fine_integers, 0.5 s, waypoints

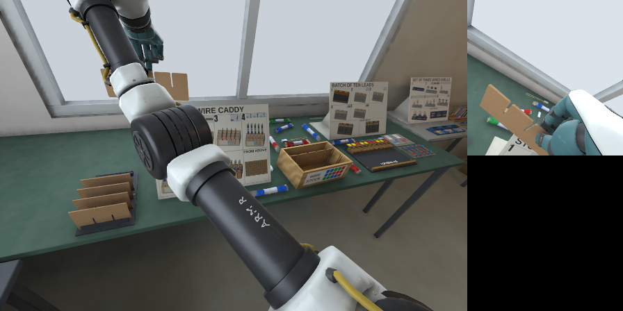R 718 -248 1153, 0 0 -100, 86 -51 0, 0, tips 15 40 124, 19 52 125, 5 51 124, -10 40 61, -21 38 55. Base. Head -40 32. Camera 134 -58 1338, 57 -55 -61, -64 -76 9
71816,-24807,115319,27274,15569,-17,0,1466,4009,12405,1873,5241,12504,498,5101,12442,-1013,4031,6132,-2075,3839,5476,0,0,0,-6999,5513

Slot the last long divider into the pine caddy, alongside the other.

71747,-24869,115353,27276,15586,8,0,1934,7121,10880,1968,3495,11679,501,3610,11549,-1031,4053,6130,-2011,3831,5454,-2829,-9827,-2666,-6982,5512
